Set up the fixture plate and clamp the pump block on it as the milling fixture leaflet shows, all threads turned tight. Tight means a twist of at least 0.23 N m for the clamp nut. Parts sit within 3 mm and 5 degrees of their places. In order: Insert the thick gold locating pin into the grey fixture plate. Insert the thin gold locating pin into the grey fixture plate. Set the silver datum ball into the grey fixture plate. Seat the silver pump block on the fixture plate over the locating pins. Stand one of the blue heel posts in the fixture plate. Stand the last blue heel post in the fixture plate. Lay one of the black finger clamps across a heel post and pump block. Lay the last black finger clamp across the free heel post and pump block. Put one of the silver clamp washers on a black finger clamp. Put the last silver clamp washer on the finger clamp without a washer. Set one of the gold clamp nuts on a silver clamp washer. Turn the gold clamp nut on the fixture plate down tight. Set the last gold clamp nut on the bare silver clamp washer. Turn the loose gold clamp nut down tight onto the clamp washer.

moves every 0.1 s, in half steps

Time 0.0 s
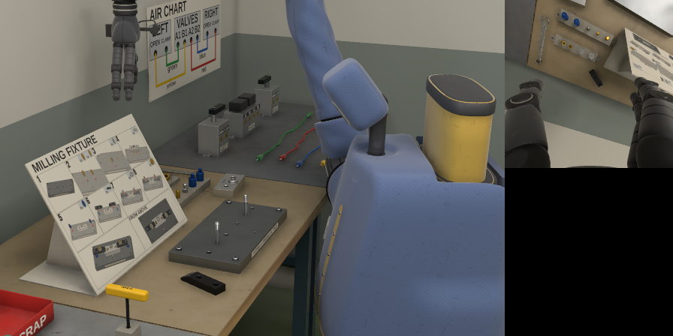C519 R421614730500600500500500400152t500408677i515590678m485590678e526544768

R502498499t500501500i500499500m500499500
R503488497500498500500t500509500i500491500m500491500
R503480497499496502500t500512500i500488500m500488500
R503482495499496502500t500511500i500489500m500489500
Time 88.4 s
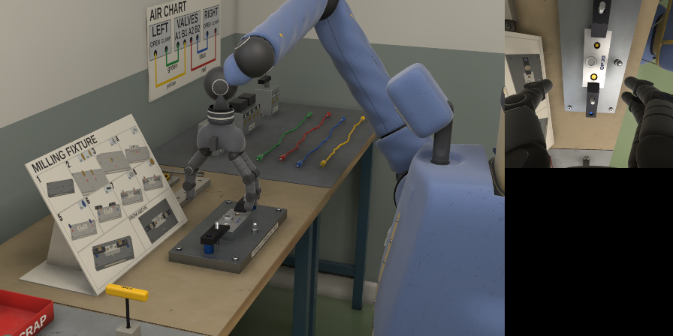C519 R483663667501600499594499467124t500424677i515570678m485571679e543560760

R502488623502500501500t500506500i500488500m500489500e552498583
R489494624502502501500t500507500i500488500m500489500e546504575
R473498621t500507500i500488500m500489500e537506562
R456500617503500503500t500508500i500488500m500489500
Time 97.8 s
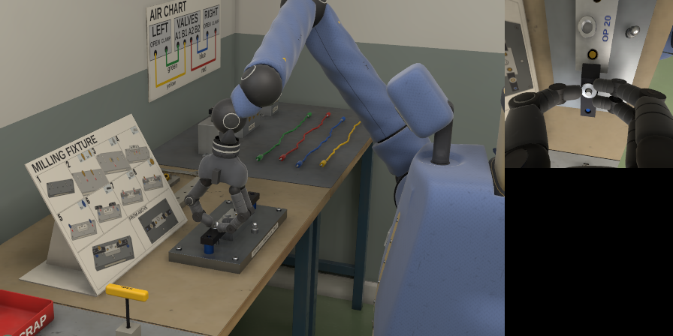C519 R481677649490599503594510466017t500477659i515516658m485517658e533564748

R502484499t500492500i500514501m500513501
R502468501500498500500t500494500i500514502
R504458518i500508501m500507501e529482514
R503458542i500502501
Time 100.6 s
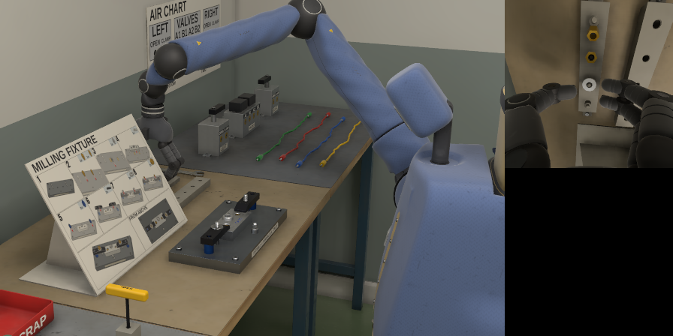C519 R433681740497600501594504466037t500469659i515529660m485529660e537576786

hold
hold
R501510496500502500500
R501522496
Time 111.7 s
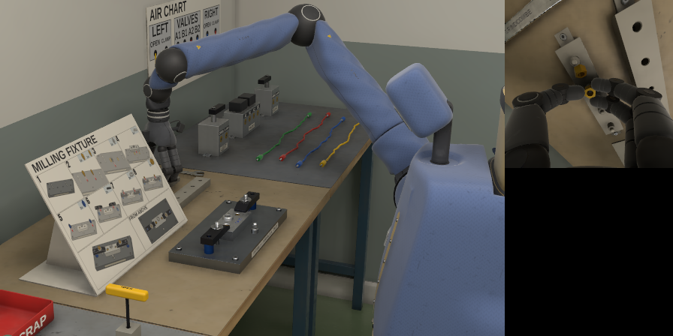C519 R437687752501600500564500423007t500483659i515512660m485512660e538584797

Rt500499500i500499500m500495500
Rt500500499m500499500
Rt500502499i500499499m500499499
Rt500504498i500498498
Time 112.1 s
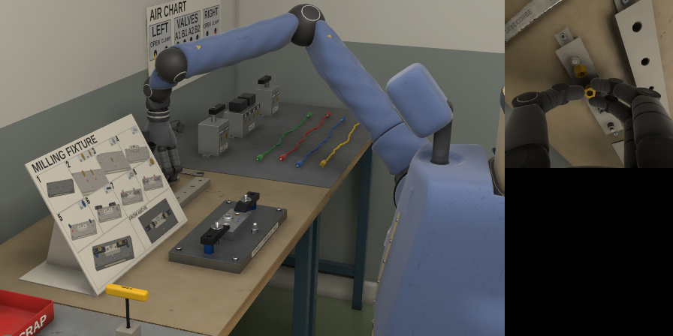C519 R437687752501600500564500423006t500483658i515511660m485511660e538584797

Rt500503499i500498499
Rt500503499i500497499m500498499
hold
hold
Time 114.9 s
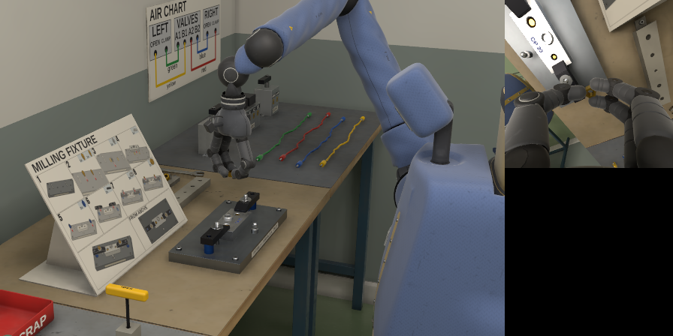C519 R490665700500600500432500573004t500484659i515511660m485511660e563560786

R544512452500424500500
R538514459500434500500
R527516470499452498500
R517518482499470498500
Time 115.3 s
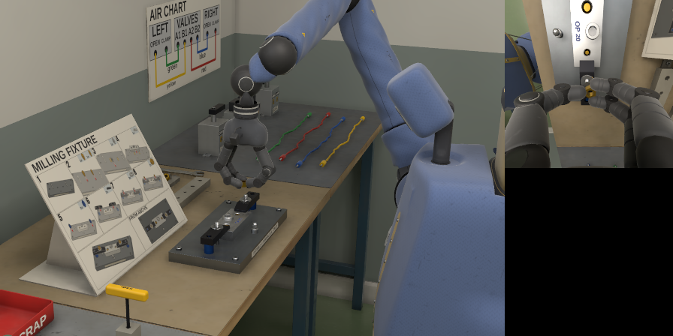C519 R497668693501600501407500537004t500484659i515511660m485511660e563559783

R508514492498486499500
R505508495
R503504497e499502502
R501502496500500500500
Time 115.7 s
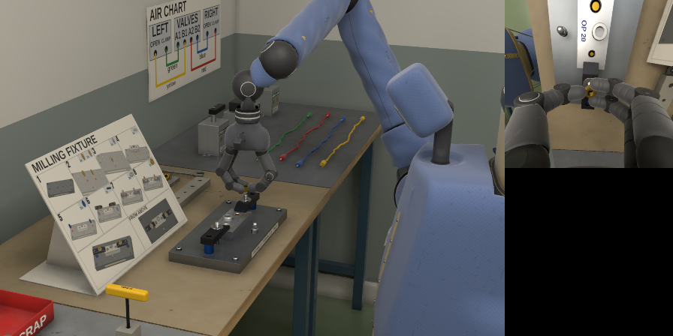C519 R498671692501600500406500534004t500484659i515511660m485511660e562559783

hold
hold
hold
hold
hold
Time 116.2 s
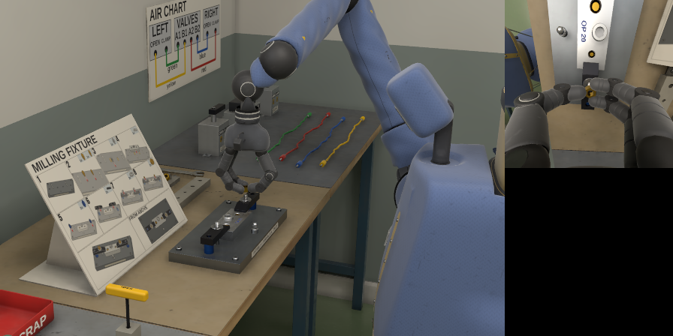C519 R498671692501600500406501534004t500484659i515511660m485511660e562559783

R502506499499500502500
R504516501499500504500
R504516501499500504500
R502510499499502502500
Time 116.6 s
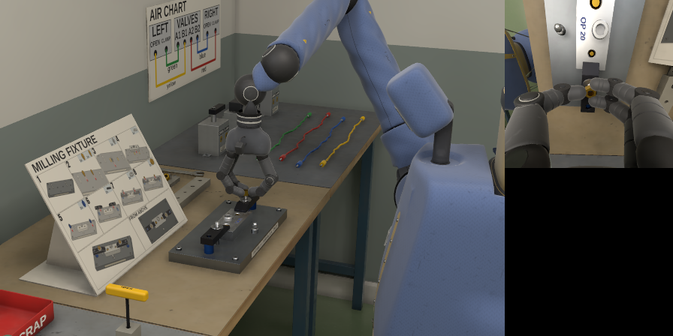C519 R498674693498600499406499534004t500484659i515511660m485510660e562560785

R501504496500512500500
R501502498500528500500
R501500498500556500500
R501500498500582500500e488510505
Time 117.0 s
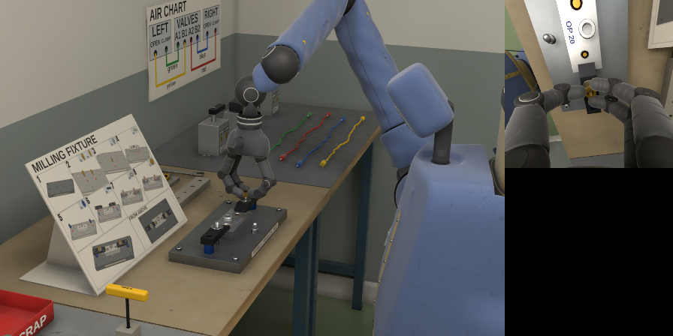C519 R498674692498600500420499561003t500484659i515511660m485510660e560562786

R499500498500594500500
R501500498500596500500
R499500498500598500500e482510505
R499500498500598500500
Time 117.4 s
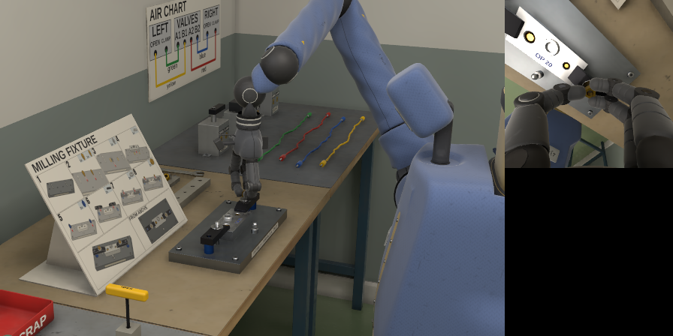C519 R497674692498600501480499598003t500484659i515510660m485510660e556564786

R499500498500596500500
R499502498500596500500e482512504
R499502498500596500500
R499500498500596500500
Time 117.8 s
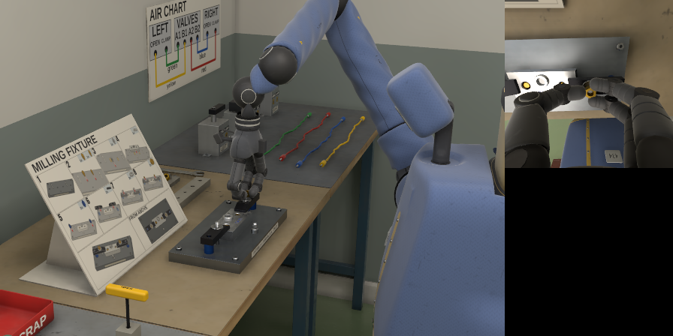C519 R497674692499600502550499587003t500484659i515510660m485510660e553566787

R499500498500596500500e482514505
R501502498500596500500
R501500498500596500500
R500500500501596498500e483516508
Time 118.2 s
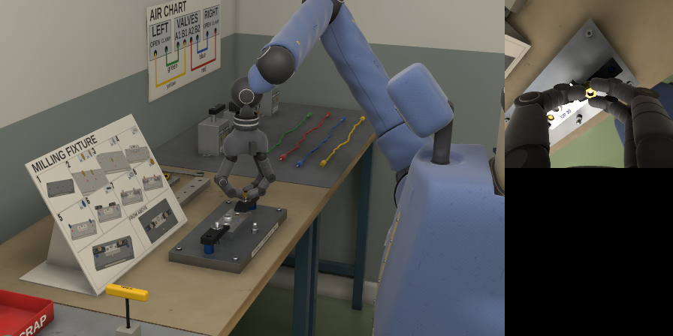C519 R497674692500600502595499532003t500484659i515510660m485510660e549569788

R500502500501596498500
R501500498500598500500e485516510
R502500499500596500500
R502500499500596500500
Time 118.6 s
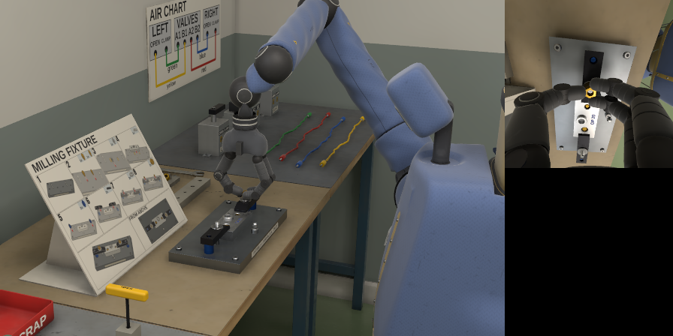C519 R497674693502600501592499461003t500484659i515510660m485510660e546572790

R502502499500596500500e486520513
R502500499500596500500
R502500499500596500500e488518513
R502502499501596498500
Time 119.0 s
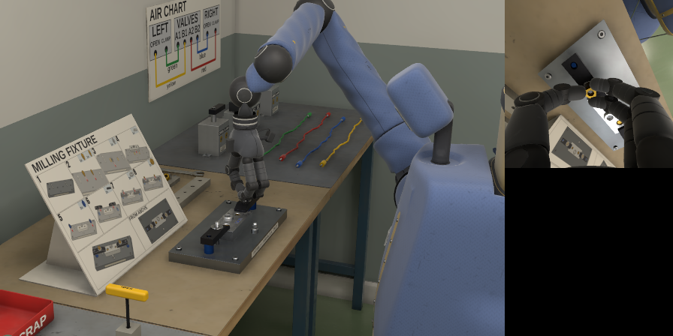C519 R497674693502600500544499410003t500484659i515510660m485510660e543576793

R503500497500596500500e490518514
R503500497500596500500
R503500497500596500500e490516514
R503502497498594499500
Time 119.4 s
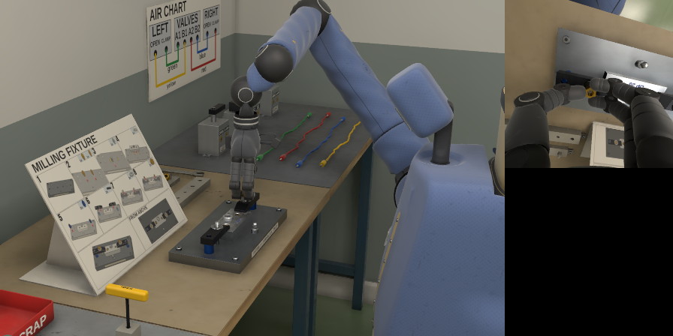C519 R497674693501600499474499404003t500484659i515510660m485510660e541579795

R503500497500592500500t500503498i500497498m500499500e497508510
R503500497500590500500e519486497
R502500494500592500500e517486498
R502500494498594499500e505500505
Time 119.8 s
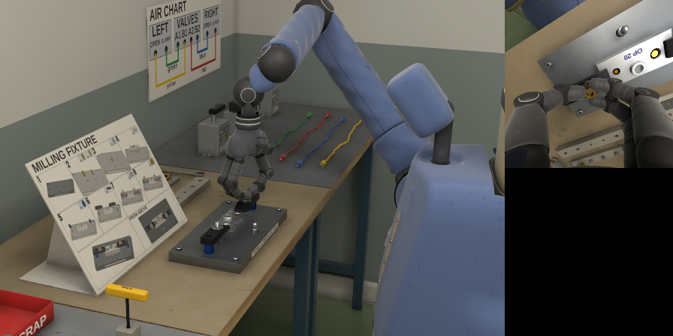C519 R498675693500600499418499443003t500484658i515510659m485510660e543578795

R501500496498578499500e513490499
R501500496500558500500e520482495
R501500496500534500500
R501500496
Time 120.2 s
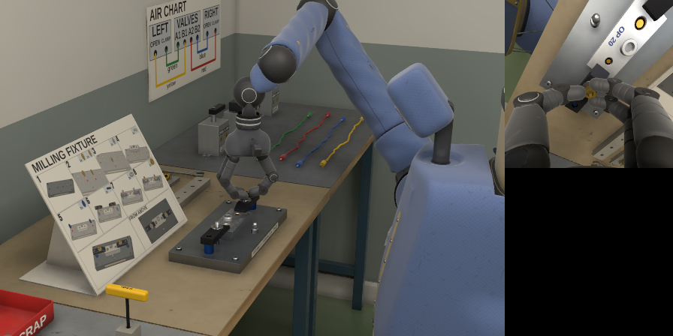C519 R498675693499600498403499476003t500484658i515510659m485510660e546575794

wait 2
Rt500502500i500499500
Rt500501500i500499500m500499500
Rt500499500i500501500m500501500
R501500496502494501500t500497500i500503500m500503500
R501498498502462501500t500496500i500505500m500505500e505494495
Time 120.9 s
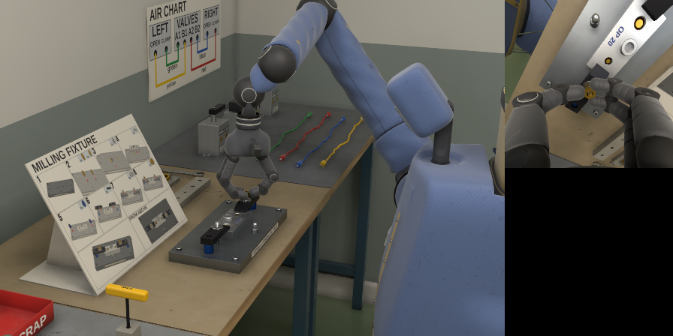C519 R498675693499600498403499475006t500482658i515511659m485511660e545575794

R501496498502426501500t500492501i500510500m500511500
R501494498502408501500t500492500i500511500m500513500e513486491
R501496498502406501500t500496500i500508500m500510500
R501496498502406501500t500500499m500504500e513484489
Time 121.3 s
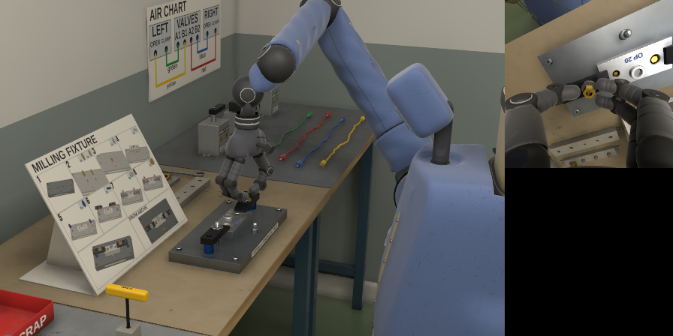C519 R497674692500600499435499424025t500474659i515521659m485523660e548572792

R500496500502404501500t500502500i500501501
R501494498502404501500m500499500
R501496498502404501500e513486491
R499498498502406501500
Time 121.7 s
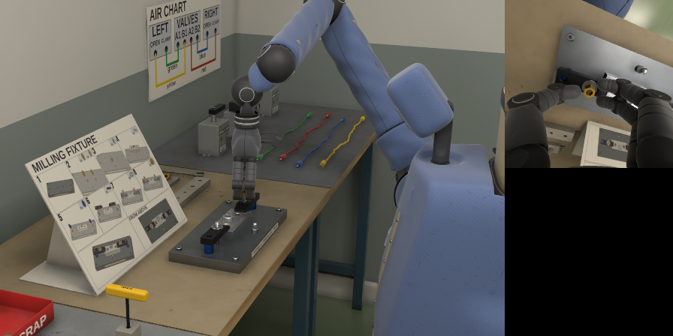C519 R497674693501600500502500400024t500476659i515522660m485523660e551569790

R501496496501406502500e515486492
R501498496499404502500
R501498498500404500500e514488493
R499498498500406500500
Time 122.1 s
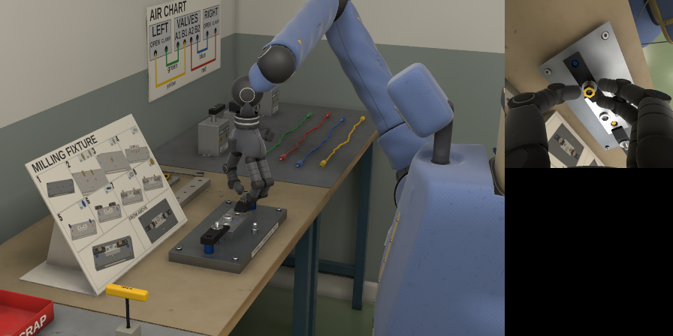C519 R497674693500600500567500426024t500476659i515522660m485523660e554566788

R501496496502406501500e515486490
R501498496502404501500
R501498496500404500500e515488492
R501498498500404500500
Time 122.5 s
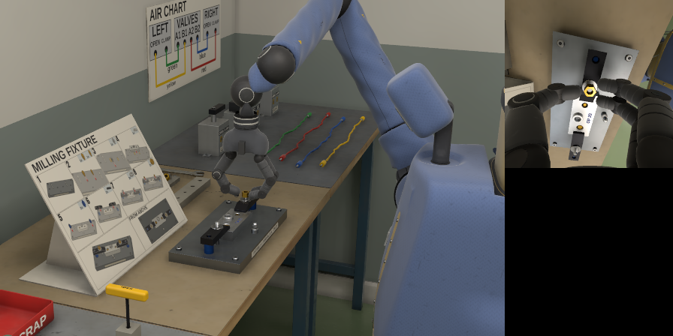C519 R497674692500600501599500488024t500476659i515522660m485523660e557563785

R503498497499404502500e517488492
R503498497500402500500
R503498497500400500500e517486490
R501498496500400500500
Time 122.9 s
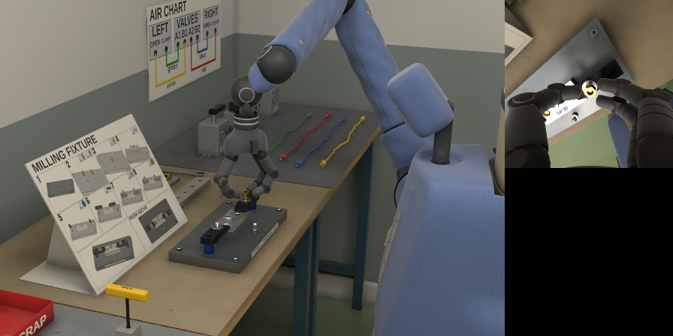C519 R497674692501600500582499557024t500476659i515522660m485523660e560560783

R503498497499402502500
R502496499499402502500e521486491
R504496499502400501500
R504496499502400501500
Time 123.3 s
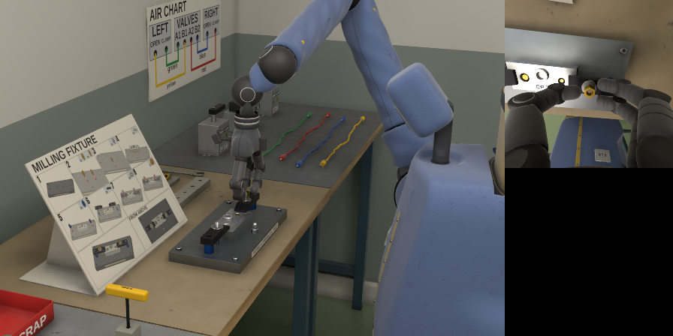C519 R497674692500600501521499598024t500476659i515522660m485523660e564556780

R502498499500402500500e519490491
R502498501500402500500
R502498499500400500500e520488489
R502498499500412500500e504498501
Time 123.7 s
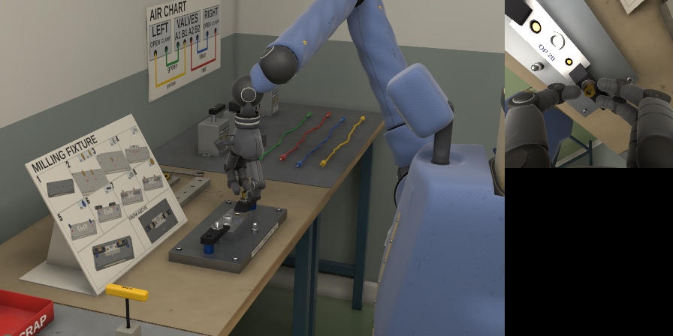C519 R497674693500600501449500586024t500476659i515522660m485523660e569553777

R502498499500432500500e479518523
R502498501500460500500e471524530
R500498500500484500500
hold
